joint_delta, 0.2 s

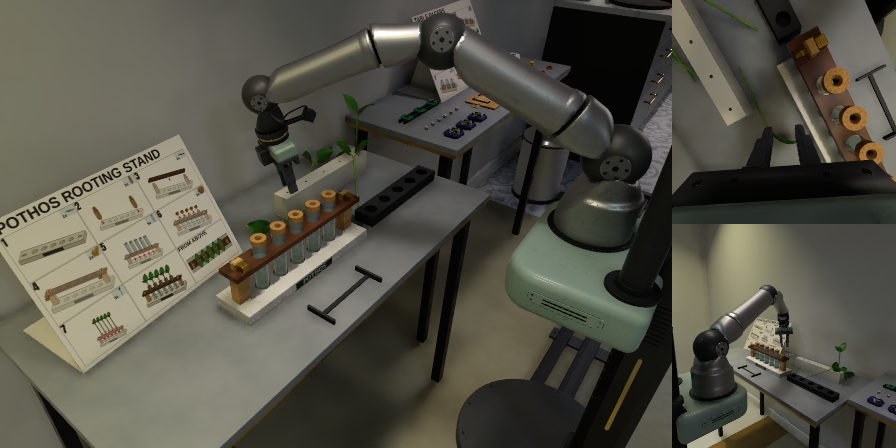R joints -14 58 23 59 -27 78 -28, 636 237 932, -10 -20 -98, -91 42 1, 29. Torso joints 538. Camera -62 992 1523, 49 -66 -57, -80 -60 0

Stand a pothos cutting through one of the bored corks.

R460589484370458558416500
